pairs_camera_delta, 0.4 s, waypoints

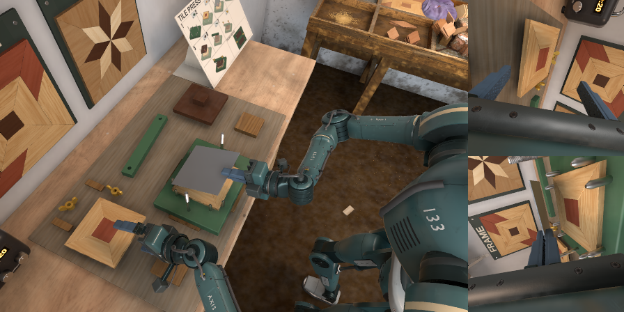R -20 48 835, -89 -17 43, 23 65 72, 2. L -253 204 759, -87 -6 50, -34 -66 -67, 110. Base. Camera 848, 6 -57 -82

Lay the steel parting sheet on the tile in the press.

R: position x=+0 y=+18 z=+24 rotation rx=+0.1 ry=+0.3 rz=+0.9 grip=-2 | L: position x=-19 y=+1 z=+14 rotation rx=+1.8 ry=-3.4 rz=+2.5 | base forward=+0 left=+0 turn_left=+0.0
